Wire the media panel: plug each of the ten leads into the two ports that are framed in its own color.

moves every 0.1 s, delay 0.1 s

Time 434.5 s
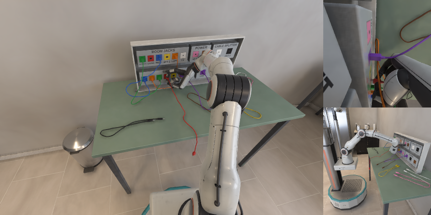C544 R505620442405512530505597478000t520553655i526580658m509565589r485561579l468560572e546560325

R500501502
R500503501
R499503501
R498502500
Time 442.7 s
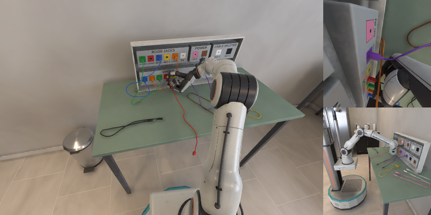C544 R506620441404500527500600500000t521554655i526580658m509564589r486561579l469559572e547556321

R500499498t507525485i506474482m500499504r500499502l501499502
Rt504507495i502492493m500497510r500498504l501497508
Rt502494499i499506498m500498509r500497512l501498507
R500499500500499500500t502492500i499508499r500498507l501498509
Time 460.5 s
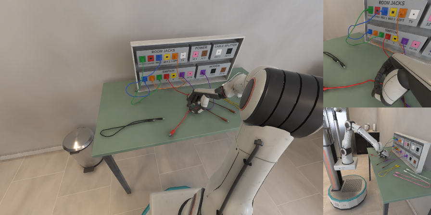C544 R542642388458588478455501589000t525557655i527573657m509564589r486561580l469559573e549538291

R499508506501503499500t506532478i508468474
R500504503t504521486i505480483m500500503r500499502l501499502
Rt500498497i500504495m499500506r500499505l501499505
R500499500500500500500t499481501i497523499m499496512r500495510l501497510
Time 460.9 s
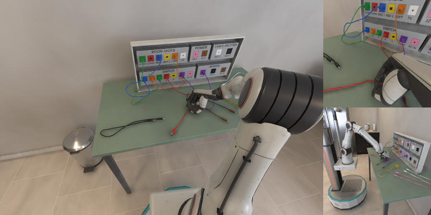C544 R542645390458589480457500590000t524557654i527575656m509563592r486560582l469558575e550539293

R500499500t499476503i497526500m499498512r500497511
Rt499478503
Rt500492500i499507501m500501505r500500503l500500503
Ri500500501r500501502
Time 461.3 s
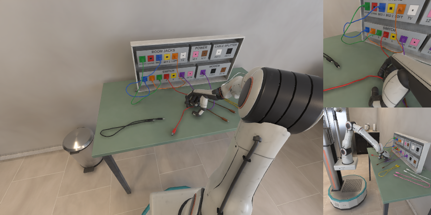C544 R541645391458588480457500590026t523533656i524600656m508561603r486557592l470556583e550539293

Rt500502499i500498500
R500499499r500500501
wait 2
R498495506
R497488511
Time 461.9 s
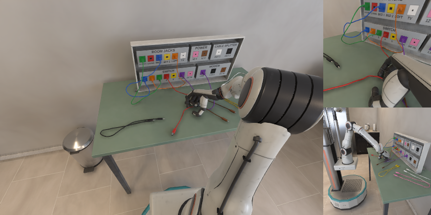C544 R541645391458588480457500591024t523535655i524598656m509561605r486557594l469556584e550539294

R496476505500498500500
R494467492500495501500
R487473477500490501500
R480488466499484502500t500503500i500497500
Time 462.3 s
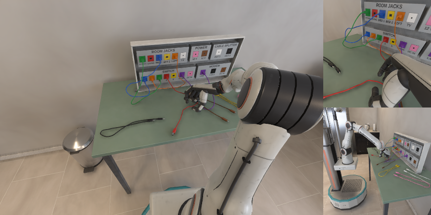C544 R539634391459588478453500588024t523535655i524598656m509561605r486557594l469556584e548537290

R477497460498481502500t501505500i501495500
R477499460497481502500
R478499462497482503500t501503500i501495500
R480500465497483503500t500502500
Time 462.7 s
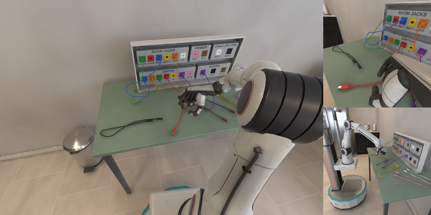C544 R530633373465587466431500573017t524539655i525594656m509561605r486557594l469556584e545536286

R482500469498484502500t500502500i500497500
R485499474498487502500t500502500
R488499480498490502500t500501499i500496499m500500499r500500499
R491500484498493501500t501509496i502489496m500500496r500501497l501500497
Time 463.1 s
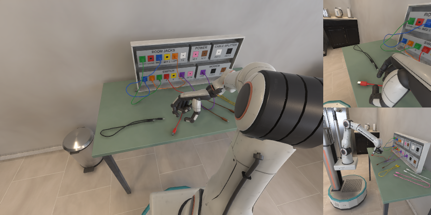C544 R523632361471586458418500557013t524542655i525591656m509561605r486557594l469556584e543535284

R495500491498496501500t500501499i500498499m500501500r499500500l501500500
Rt500499501i499503501r500500501
hold
R500500499500500500500
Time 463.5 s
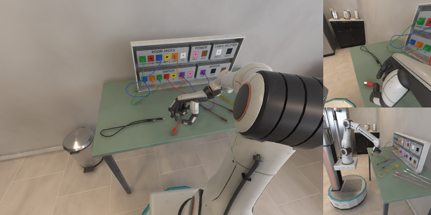C544 R521632358472585455415500553010t525544654i525589656m509562605r486557593l470556584e543535284

hold
R499501499500499500500
R493507495500497500500
R486514490500494500500
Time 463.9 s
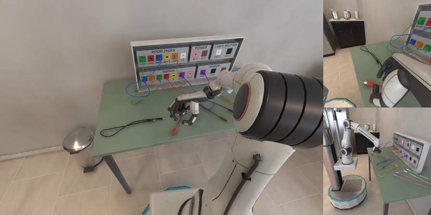C544 R521633357473585455414500552012t525543655i525590656m509562605r486557594l470556584e542535284

R485521489501494500500
R490525492501496500500
R496523496
R499519498
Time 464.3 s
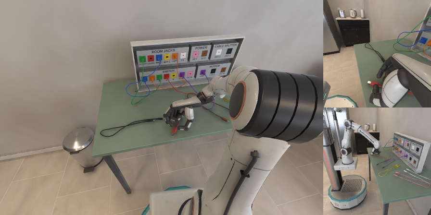C544 R516643353476585453411500545012t525543655i525590656m509562605r486557594l470556584e542536288

R500510500500500500500
hold
Ri500501501
hold
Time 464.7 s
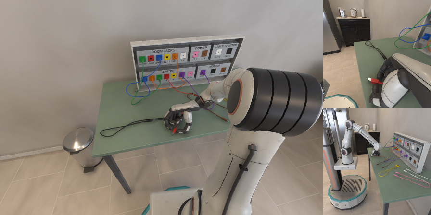C544 R515646354476585453411500545012t526543654i525589656m509562605r486557594l470556584e542537290

Rt499504501i500499501
Rt499505501i500496501
hold
Rt498503500i500496501
Rt498503500i500495501
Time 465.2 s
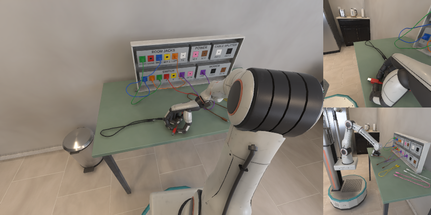C544 R516646354476585453411500545006t526547655i525586656m509562605r486557594l470556584e542537289

Ri500495500
Rt499503500i501495500
Rt499503500i501495500
Rt499504500i501495500
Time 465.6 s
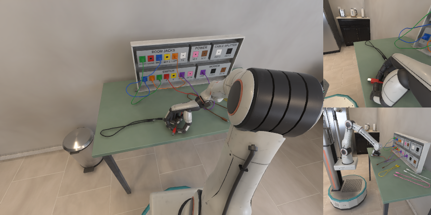C544 R516646354476585453411500545001t526549655i526581657m509562605r486557594l470556584e542537289

Rt500509496i501491495m500500499r500500498l500500499
Rt501519490i503483489m500500495r500500496l500500496
Rt502527485i505476483r500500496l501500496
Ri505475484m500500495r500500496l501501496
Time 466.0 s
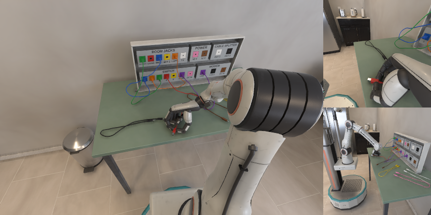C544 R516646354476585453411500545000t526550654i526579656m509562601r486557590l470556581e542537289

Rm500500496r500500496l501501496
Ri505475484m500500496r500500496
R500498499m500500496r500501496l500501497
R500495499t502527485m500500496r499501496l500501497
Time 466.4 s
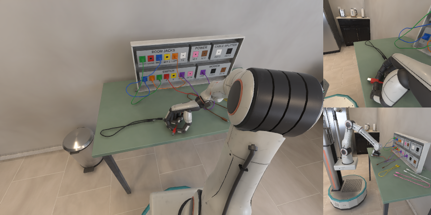C544 R516646354476585453411500545000t526551654i526579657m509562596r486557585l470557577e542537289

R500490499t502525486i505477484m500500496r499501496l500501497
R500486499t502521489i504480488m500500496r499501496l500501497
R500482499t501517492i503484491m500501496r500501496l500501497
R501479500t500512494i502488493m500501496l500501497
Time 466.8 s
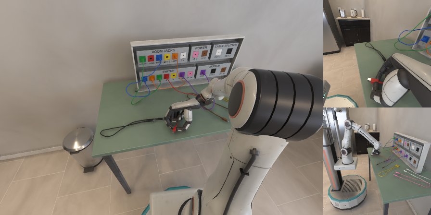C544 R515640353476585453411500545000t526551655i526579657m509563591r486558580l469559573e542536286

R501477500m500501497r500502498l500501498
R500477499t501514493i503487492m500501499
R500480499t501513494i503487493r499502500
R500485500t501512494i503488493r499502500
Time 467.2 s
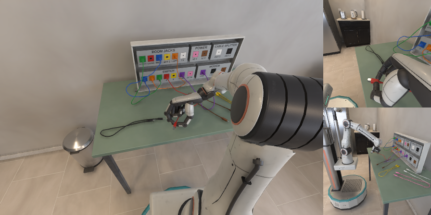C544 R516631353476585453411500545000t526551654i527579657m509564588r486560579l469560571e541534282

R500492500t501515493i502485492l501500501
R500497499t501512494i501488493
hold
hold
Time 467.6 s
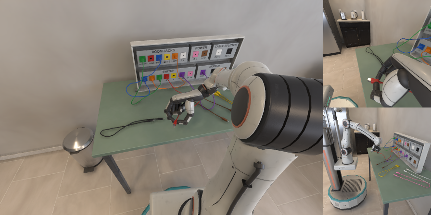C544 R516629353476585453411500545000t525551654i526579657m509564588r485561579l469560572e540534281

R499497502499504498500
R498494504498508496500
R497491505497512494500t501514494i503487493m500500501
R497491506496514493500t501516492i503484491
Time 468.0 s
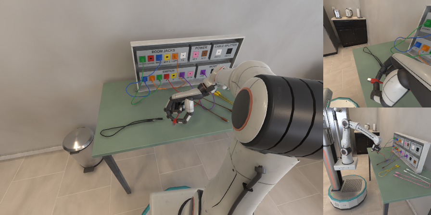C544 R515627355476585453416507554000t525551654i526579657m509564588r485561579l469560572e539533278

R497490507496515493500t502519491i504482489
R497489507495516493500t503522489i505479487
R496489507495516493500t503524487i505477485
R496489508495516493500t504526485i506475483
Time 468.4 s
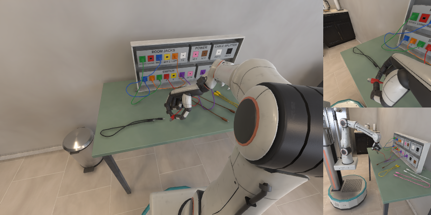C544 R513622358473583452433520571000t525551654i526579657m509564589r485561579l469560572e538532272

R497490508494516494500
R497489508494516494500
R497489507493515495500
R497489507493515495500
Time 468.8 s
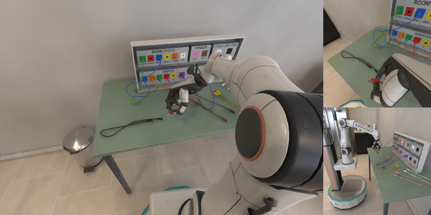C544 R511618362469581450454533582000t525551654i526579657m509564589r485561579l469560572e537532269

R498490508493515495500
R498490508493516496500
R497490507492516497500
R497489507492515497500
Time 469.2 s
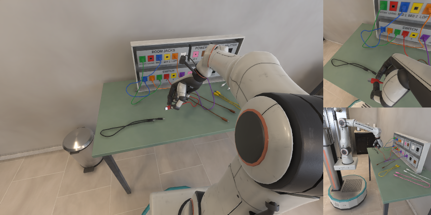C544 R510613365461577449477545586000t525551654i526579657m509564589r485561579l469560572e536532268

R498490507491515497500
R498490508491515498500
R498490508491515499500
R498490507491516500500
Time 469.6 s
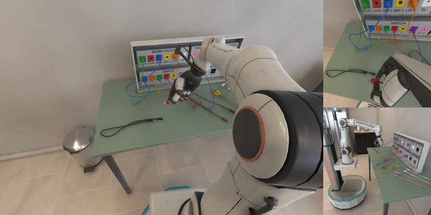C544 R508609369452571449498557582000t525551654i526579657m509564589r485561579l469560572e536532271

R498490507491516500500
R498490507491515500500
R497491509491514501500
R497492510491515502500
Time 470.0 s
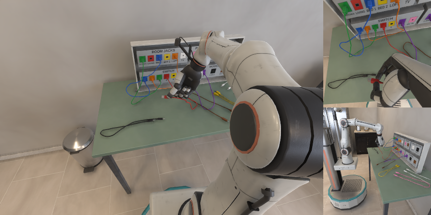C544 R506604373439564453516568572000t525551654i526579657m509564589r485561579l469560572e536533274

R496491511491515503500
R495491511491514504500
R495492513490514505500
R495492513491514505500
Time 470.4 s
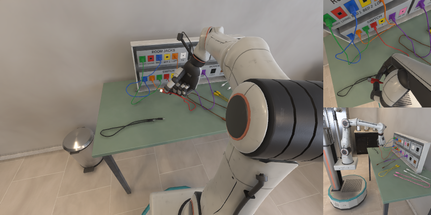C544 R503600379426554459527579556000t525551654i526579657m509564589r485561579l469560572e537534279

R494493513491515506500
R494493513491515507500
R494492514492514507500t503528485i506474483
R494492513492514507500
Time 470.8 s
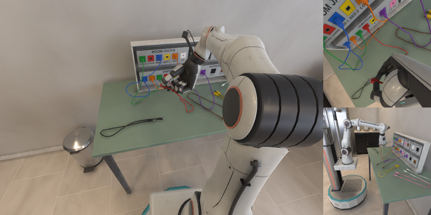C544 R500597385414542471529588538000t525551654i526579657m509564589r485561579l469560572e538535284

R493492513492515507500
R494493513493515508500
R494493512494514508500
R494493512494514509500
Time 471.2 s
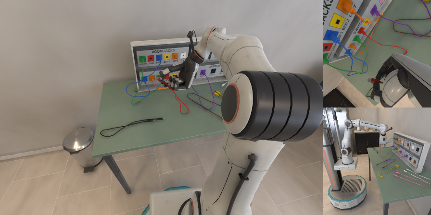C544 R497593391406530485527594523000t525551655i526580657m509564589r485561579l469560572e538535285

R493493512494515509500
R493493512495515509500
R493492511496515509500
R492492511496515510500
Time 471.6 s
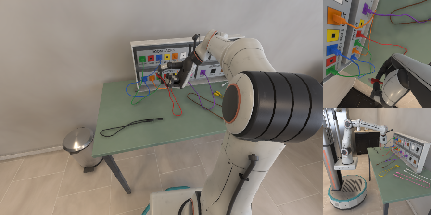C544 R493589399401515507516598509000t525551655i526580657m509564589r485561579l469560572e538535284

R492492512496515510500
R492493514496515510500
R491496522498512508500
R490498531499508505500
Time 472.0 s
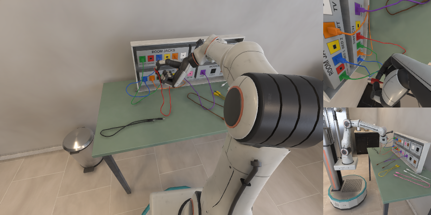C544 R489586408404502526502600501000t525551655i526580657m509564589r485561579l469560572e538535284

R491500533499504502500
R493501530
R495501524
R497501518
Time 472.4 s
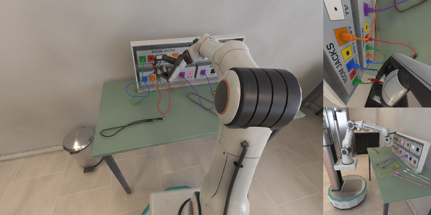C544 R485587421404500529500600500000t525551655i526580657m509564589r485561579l469560572e538538295

R498500509
hold
Rt503526485m500500499
R501499499t503522488i505478486m500501498r500501498l500500499
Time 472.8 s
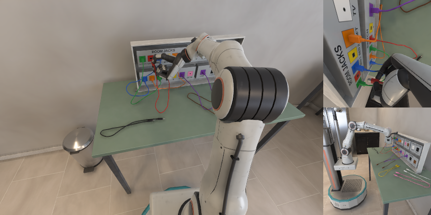C544 R485587424404500530500600500000t525551655i526580657m509564589r485561579l469560572e538539297

R501499500500501500500t502518491i504482490m500501497r500502497l500501498
Rt501514493i503486492
Rt501513494i503486493m500499500r500501500l501500500
Rr500499501l501499501
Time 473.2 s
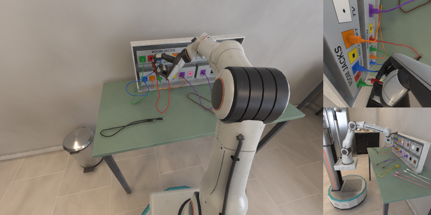C544 R485587424405500530500600500000t525551655i526580657m509565586r486562577l468561570e538539297

hold
Rm500500502r500499501l501499501
hold
hold
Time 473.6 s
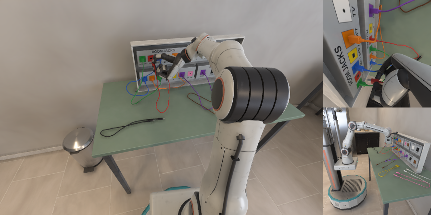C544 R485587424405500530500600500000t525551655i527579657m509564588r486561579l469559571e538539297

hold
hold
hold
hold
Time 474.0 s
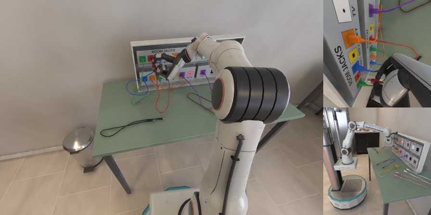C544 R485587424405500530500600500000t525551655i527579657m509564589r486561579l469559571e538539297

hold
R497499508497500500500
R494499517494499499500
R493500520493499498500t501515493i502485492l500500501
R495500517494500499500t502518491i503482489
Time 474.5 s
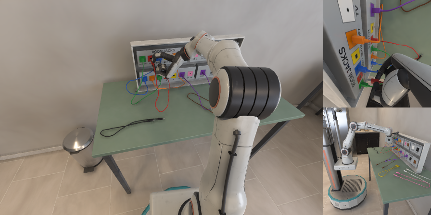C544 R483587429405504530502600494000t525551655i527579657m509564589r486561579l469559571e537543305

R497499512496500500500t502520490i503480488
R499499507499500500500t503523488i505477486l501500500
R499499504t503525486i505475484
R499499503t503525486
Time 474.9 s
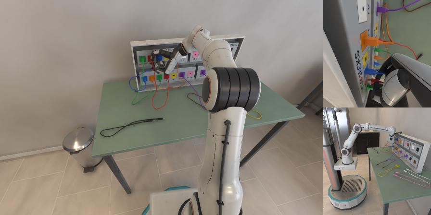C544 R482587433404506529503599489000t525551655i527579657m509564589r486561579l468559572e537546310

Rt503521489i504479487m500501498r499501498l500501499
Rt503517492i503483490
Rt504516492m500500499
Rt504519491i502481489r500500501
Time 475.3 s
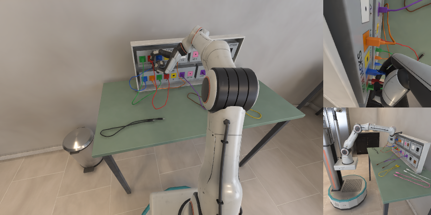C544 R481587434405506529503599489000t523552654i532579657m509565587r485562578l468560571e537547311

Rt505521489i496480488m500499501l501499501
hold
Rt505518491i504482489r500501499l501500500
R501499497t504514494i502485492
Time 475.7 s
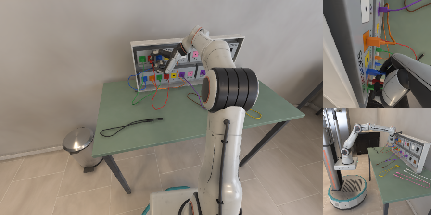C544 R481587434405506529503599489000t522552655i527579658m509564588r485562579l468560572e537547311

Rr500500499
R500501498r500499500
R499502500
R499501501
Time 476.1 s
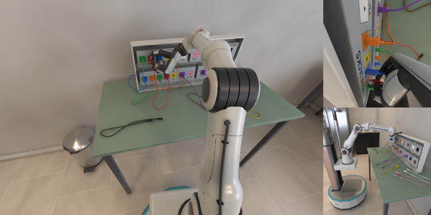C544 R481588434405506529503599489000t522551655i526579658m509564588r486561578l468560571e537547310

R500499501
R500499500
hold
hold
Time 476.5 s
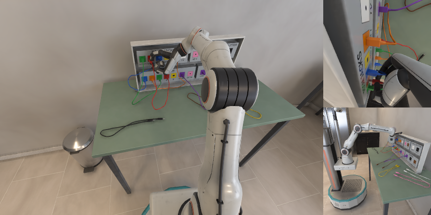C544 R481588435405506529503599489000t522551655i526579658m509564588r486561578l468560571e537547311

hold
hold
R500499500
R500499501
hold
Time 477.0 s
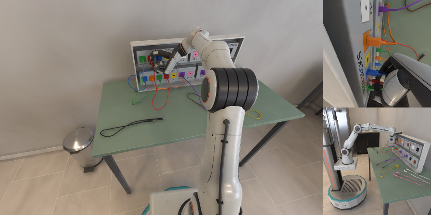C544 R481588435405506529503599489000t522551655i526579658m509564588r486561578l468560571e537547311

Rt504515493i503484491m500500501r500500501l501499501
Rt505518491i504481489
Rt505521489i504479486
Rt506525487i505475484
